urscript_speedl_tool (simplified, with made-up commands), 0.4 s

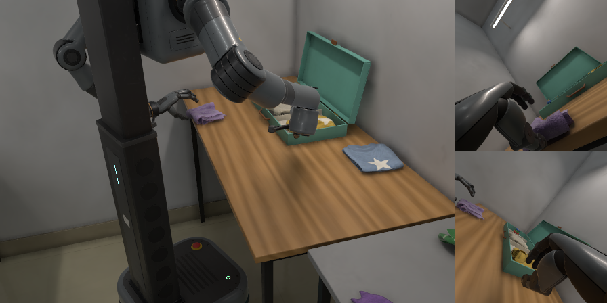R 193 616 1241, 8 87 49, 12 -50 86, 21, tips 17 28 123, 25 66 124, 6 65 125, -14 68 121. L -187 666 1579, 73 57 39, -50 82 -27, 65, tips 17 -6 124, 27 -88 125, 6 -87 125, -16 -88 121. Base. Camera 725, -3 48 88, 100 5 0

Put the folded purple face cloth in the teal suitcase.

right: speedl(in_tool([0.000, 0.000, 0.000, 0.00, 0.00, 0.00]), a=5)
right: rq_move(198)
right: set_thumb([0.000, 0.000, 0.000])
right: set_index([0.000, 0.000, 0.000])
right: set_middle([0.000, 0.000, 0.000])
right: set_ring([0.000, 0.000, 0.000])
left: speedl(in_tool([-0.001, 0.066, 0.046, 0.09, 0.02, -0.01]), a=5)
left: rq_move(82)
left: set_thumb([0.000, 0.000, 0.000])
left: set_index([0.000, 0.000, 0.000])
left: set_middle([0.000, 0.000, 0.000])
left: set_ring([0.000, 0.000, 0.000])
set_base([0.000, 0.000, 0.000])
